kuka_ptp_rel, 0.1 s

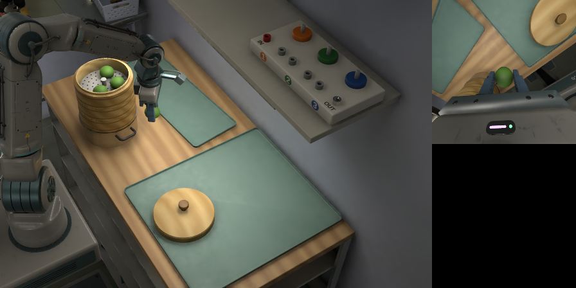R joints -57 18 -49 114 17 55 37, 470 117 226, 1 1 -100, -61 -79 -1, 39. Torso joints 536. Base. Camera -55 -1014 1442, 37 56 -74, 85 -53 2

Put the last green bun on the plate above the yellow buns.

PTP_REL {A1 -2.73, A2 -0.88, A3 0.46, A4 -0.81, A5 -1.04, A6 1.28, A7 3.91}
GRIP(38.1)
